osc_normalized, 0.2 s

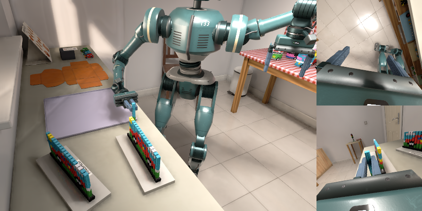R 441 -171 125, 70 71 1, 71 -70 0, 13. L 348 391 361, 0 0 -100, 0 -100 0, 110. Base. Camera 1187 164 628, -82 -24 -51, -31 95 4

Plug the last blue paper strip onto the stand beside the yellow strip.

[0.041, 0.000, -0.006, 0.000, 0.000, 0.000, 0.85, 0.000, 0.000, 0.000, 0.000, 0.000, 0.000, -1.00, 0.000, 0.000, 0.000]
